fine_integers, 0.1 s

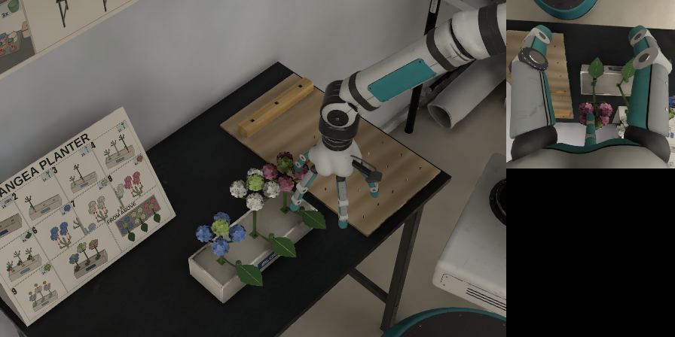R 431 103 219, 1 -1 -100, 92 39 0, 158, tips 0 -90 146, 85 -28 147, 53 73 147, -53 73 147, -86 -28 147. Base. Camera 37 1121 1545, 32 -56 -76, -87 -49 0
43133,10275,21924,17241,26162,-21,15810,0,-9003,14626,8524,-2791,14659,5267,7266,14653,-5320,7307,14679,-8575,-2771,14669,0,0,0

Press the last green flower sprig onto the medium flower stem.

42326,10342,21841,17243,26181,-24,15810,0,-9007,14652,8465,-2780,14688,5272,7274,14685,-5251,7260,14703,-8497,-2755,14698,2,-6,0
